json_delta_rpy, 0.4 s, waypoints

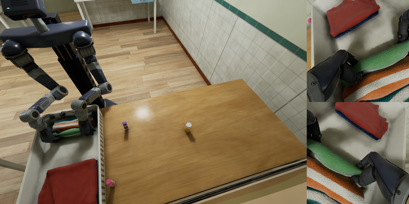R 540 -78 839, -30 16 -94, 96 3 -29, 13, tips 18 23 125, 21 51 126, 6 50 126, -13 47 122, -27 49 110. L 537 91 839, -29 -18 -94, -96 -3 29, 12, tips 17 -31 124, 19 -58 125, 4 -57 125, -13 -56 121, -28 -88 110. Base. Camera 1056 467 1733, -58 14 -80, 24 97 -1

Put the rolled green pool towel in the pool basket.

{"right": {"position": {"x": 6.1, "y": -0.4, "z": -7.9}, "rotation": {"roll": -0.1, "pitch": 2.9, "yaw": -0.5}, "grip": 0.01, "thumb": {"thumb_x": 1.0, "thumb_y": 40.6, "thumb_z": -14.7}, "index": {"index_x": -2.2, "index_y": -20.1, "index_z": -9.1}, "middle": {"middle_x": -1.7, "middle_y": -10.3, "middle_z": -5.7}, "ring": {"ring_x": 1.6, "ring_y": -3.4, "ring_z": -2.2}, "little": {"little_x": 0.1, "little_y": 0.3, "little_z": -0.1}}, "left": {"position": {"x": 6.1, "y": 0.5, "z": -8.1}, "rotation": {"roll": 0.3, "pitch": 2.8, "yaw": -0.1}, "grip": 0.00, "thumb": {"thumb_x": 2.3, "thumb_y": -28.9, "thumb_z": -11.5}, "index": {"index_x": 0.6, "index_y": 17.9, "index_z": -7.2}, "middle": {"middle_x": 0.6, "middle_y": 9.5, "middle_z": -3.7}, "ring": {"ring_x": 1.3, "ring_y": 2.9, "ring_z": -1.5}, "little": {"little_x": 0.4, "little_y": -1.1, "little_z": -0.1}}, "base": {"forward": 0.0, "left": 0.1, "turn_left": 0.0}}
